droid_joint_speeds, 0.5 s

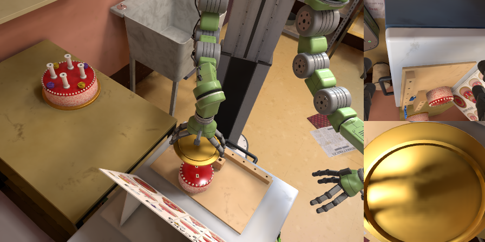R joints -10 11 80 23 121 147 -141, 571 -105 179, 1 1 -100, 3 -100 -1, 126, tips 19 -89 137, 18 89 136, -18 90 136, -18 -89 136. L joints 32 28 40 35 156 148 -96, 577 346 114, 10 -58 -81, 95 -19 25, 126, tips 19 74 146, 18 -74 146, -18 -74 146, -18 74 146. Torso joints 758. Base. Camera 1152 -87 990, -63 -9 -77, -26 96 10

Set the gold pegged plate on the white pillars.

[0.49, -0.35, 0.40, 0.00, -0.08, 0.10, -0.17, 0.00, 0.000, 0.000, 0.000, 0.000, 0.000, 0.000, 0.000, 0.000, 0.000, 0.000, 0.000, 0.000, 0.00, 0.00, 0.00, 0.00, 0.00, 0.00, 0.00, 0.00, 0.000, 0.000, 0.000, 0.000, 0.000, 0.000, 0.000, 0.000, 0.000, 0.000, 0.000, 0.000, 0.000, 0.000, 0.000, 0.000]
